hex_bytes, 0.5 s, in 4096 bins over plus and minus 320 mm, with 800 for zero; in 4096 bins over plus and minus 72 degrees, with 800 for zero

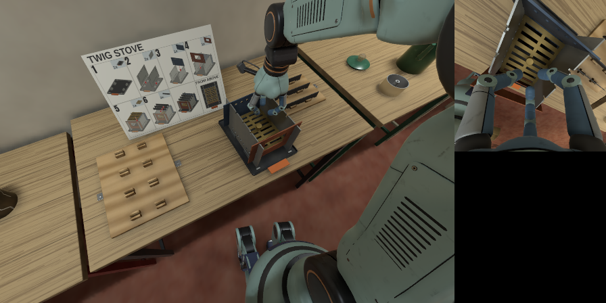R 115 456 400, -1 100 4, 86 -1 51, 30, tips 0 -23 147, 20 12 147, -20 11 146. Camera 615, 0 88 47, 100 0 0

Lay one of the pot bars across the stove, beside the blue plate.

82E8DD75F7FC7A669CFFF80083B7E47C17D97D48467DB7D4
